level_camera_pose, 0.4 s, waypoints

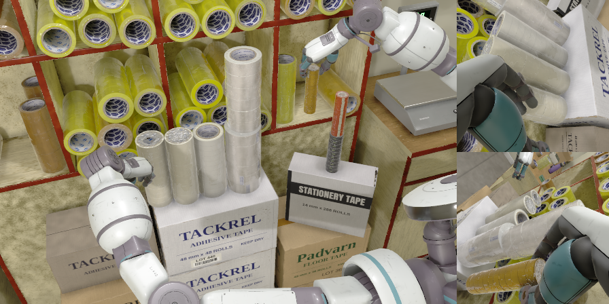R 241 762 1305, -11 91 41, -97 -1 -25, 19, tips 21 31 153, 22 85 155, 9 55 79. L -334 1017 1061, -27 92 28, -69 1 -72, 55, tips 21 -20 153, 30 -95 155, 6 -95 155. Camera 2122, -2 64 77, 100 4 0
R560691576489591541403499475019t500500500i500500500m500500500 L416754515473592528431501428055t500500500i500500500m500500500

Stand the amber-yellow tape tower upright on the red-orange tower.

R580678589489591541403500475005t500510498i501489498 L416754515473592528431501428056t501501501
